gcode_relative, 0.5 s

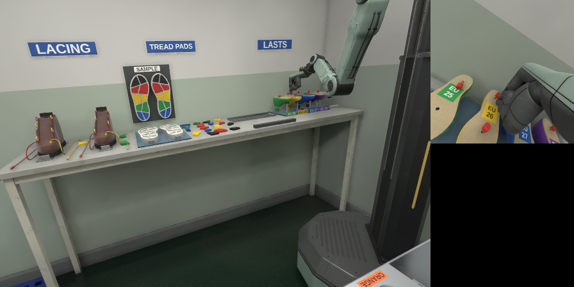R 395 -563 956, 23 -8 -97, 67 -71 22, 0, tips 27 52 97, 23 58 149, 8 52 90, -13 49 80. Base. Camera 292 1085 1111, 38 -87 -31, -92 -38 -7

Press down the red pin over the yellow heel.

G91 G1 X0.0 Y-0.6 Z15.9
M100 (index) 0.8 -3.6 -0.1
